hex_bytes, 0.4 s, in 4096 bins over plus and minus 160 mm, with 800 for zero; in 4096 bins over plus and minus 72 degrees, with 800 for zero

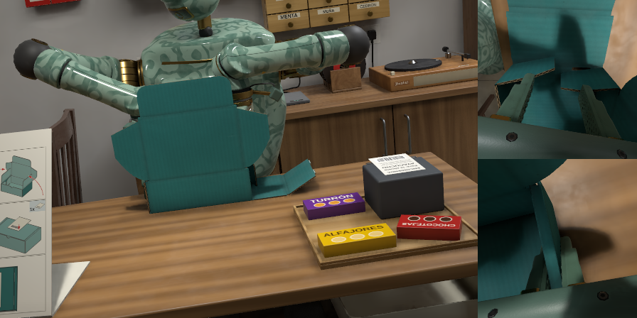R -252 433 1317, 1 88 -48, -100 0 -1, 10. L -35 381 1340, 0 100 0, -16 0 -99, 54. Base. Camera 1300, -4 28 96, 99 13 0

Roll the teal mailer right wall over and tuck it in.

7B980887780C802804ED680080080080080080082C8037FE7FF
